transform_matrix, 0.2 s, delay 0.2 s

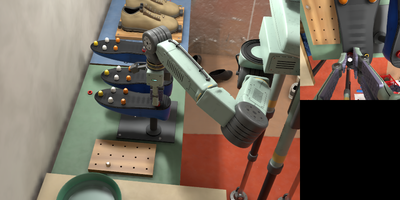R 557 95 959, 0 1 -100, -4 -100 -1, 14. Base. Camera 467 1027 1869, 9 -71 -70, -99 -12 0
matrix: 0.999 -0.044 -0.001 0.557 -0.044 -0.999 0.007 0.095 -0.001 -0.007 -1.000 0.959; gripper: 0.014
base: 0.000 0.000 0.000

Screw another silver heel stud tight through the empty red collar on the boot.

matrix: 0.980 -0.200 0.001 0.558 -0.200 -0.980 0.005 0.094 0.000 -0.005 -1.000 0.959; gripper: 0.000
